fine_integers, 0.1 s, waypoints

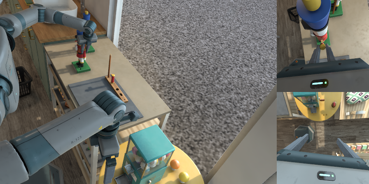R 408 -495 483, 0 0 -100, 0 -100 0, 128. L 525 560 209, -7 37 -93, 98 19 0, 24. Base. Camera 284 -872 1168, 35 66 -67, 93 -33 16
40806,-49522,48260,-31405,4,33,12800,52540,56024,20861,-17934,-21795,-3589,2358,0,0,0

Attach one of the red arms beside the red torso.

40757,-49504,48284,-31404,12,10,12800,52244,57012,20885,-17760,-21903,-3458,0,0,3,-5
